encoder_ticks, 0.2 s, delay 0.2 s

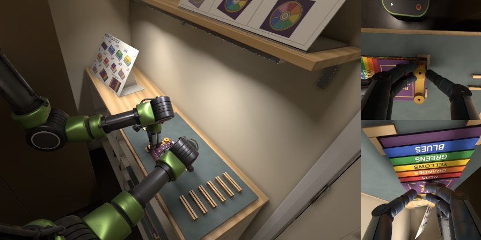R joints -24 11 83 -158 42 27, 561 116 936, -4 67 -74, -100 -6 1, 16, tips 0 -16 145, 12 17 146, -12 16 147. L joints -13 8 96 -41 -109 -89, 503 192 933, 0 0 -100, 0 100 0, 14, tips 0 16 144, 12 -16 145, -12 -14 145. Torso joints 735. Camera 263 -350 1527, 44 66 -61, 87 -48 11
1779,2178,2987,256,2530,2357,16,0,-16,145,12,17,146,-12,16,147,1898,2140,3139,1579,810,1037,14,0,16,144,12,-16,145,-12,-14,145,735

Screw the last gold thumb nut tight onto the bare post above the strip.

1778,2177,2981,256,2524,2354,17,0,-17,145,12,20,148,-12,16,147,1926,2036,3262,1730,1174,515,0,0,4,139,12,-5,142,-12,-6,142,735
